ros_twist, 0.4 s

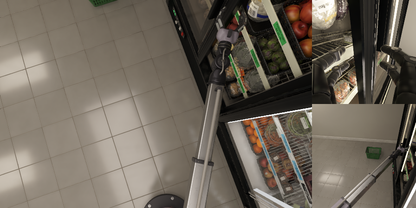R 358 -1300 1219, 18 -98 0, 98 18 0, 67, tips 18 -43 147, 18 40 147, -18 41 147, -18 -40 147. Camera 434 -648 2219, 6 -12 -99, -90 -44 0

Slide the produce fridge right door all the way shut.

twist: {linear: {x: -0.008, y: -0.033, z: 0.000}, angular: {x: 0.00, y: 0.00, z: -0.15}}
gripper: {position: 0.063}
thumb: {thumb_x: 0.000, thumb_y: 0.003, thumb_z: 0.000}
index: {index_x: 0.000, index_y: 0.005, index_z: 0.001}
middle: {middle_x: 0.000, middle_y: 0.005, middle_z: 0.001}
ring: {ring_x: 0.000, ring_y: -0.005, ring_z: 0.001}
